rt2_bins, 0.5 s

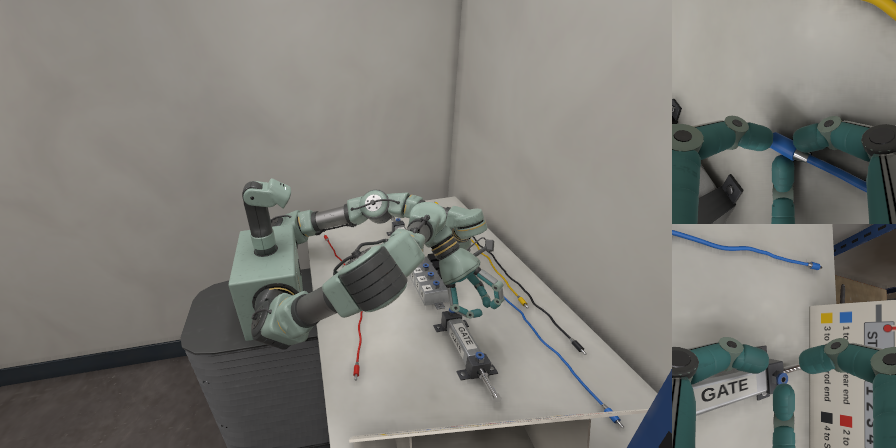R 527 -320 133, 41 -59 -70, -51 -78 36, 28, tips 0 -22 132, 19 11 133, -19 11 133. L 611 94 9, 2 61 -79, 86 -41 -29, 18, tips 0 17 132, 16 -9 133, -14 -9 132. Base. Camera 165 -866 718, 7 87 -49, 99 -13 -9

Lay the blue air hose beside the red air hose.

0 128 128 128 128 128 128 205 128 128 128 128 128 128 128 128 128 128 128 127 127 128 129 233 128 127 127 125 129 128 130 129 129 128 128 128
